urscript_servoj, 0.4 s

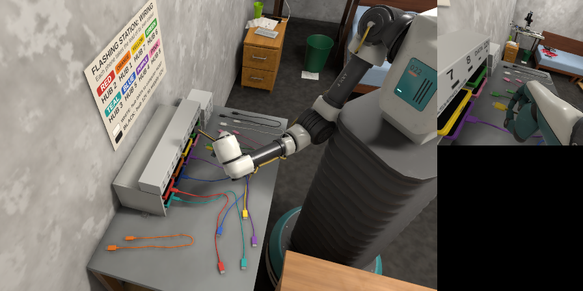R joints 21 -1 70 -40 -109 145, 428 -357 871, 22 -31 -92, -81 -58 0, 0, tips 17 38 106, 19 52 108, 7 45 63, -10 43 56, -22 41 51. Torso joints 437. Base. Camera 776 296 1768, -31 -57 -76, -88 48 0
servoj([0.3700, -0.0161, 1.2201, -0.7019, -1.9048, 2.5345])
rq_move(255)
set_thumb([0.017, 0.038, 0.106])
set_index([0.019, 0.052, 0.108])
set_middle([0.007, 0.045, 0.063])
set_ring([-0.010, 0.043, 0.056])
set_little([-0.022, 0.041, 0.051])
set_torso([0.437])
set_base([0.000, 0.000, 0.0000])

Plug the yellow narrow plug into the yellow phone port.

servoj([0.4432, -0.0078, 1.1500, -0.7093, -1.8431, 2.4193])
rq_move(254)
set_thumb([0.018, 0.047, 0.101])
set_index([0.021, 0.043, 0.102])
set_middle([0.007, 0.046, 0.063])
